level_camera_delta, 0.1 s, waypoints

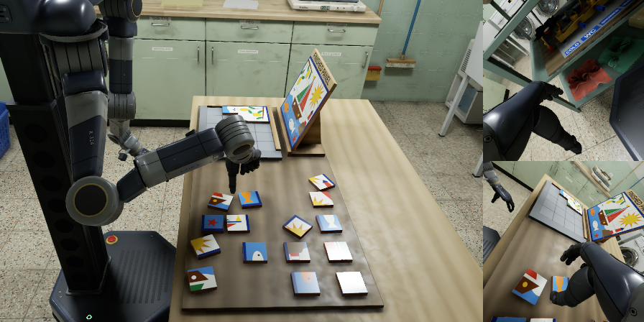R 19 641 802, 1 100 1, 22 -1 98, 63, tips 15 8 124, 24 86 125, 7 86 125, -10 40 66, -21 39 59. L -318 1035 1278, 0 100 0, -100 0 -5, 96, tips 15 12 123, 21 -106 124, 4 -106 125, -13 -107 122, -28 -104 102. Base. Camera 1541, 3 59 81, 100 -5 0

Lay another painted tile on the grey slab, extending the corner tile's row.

R505504438499480501499t500500500i500500500r500500499l501499499 L500500501 B500500500
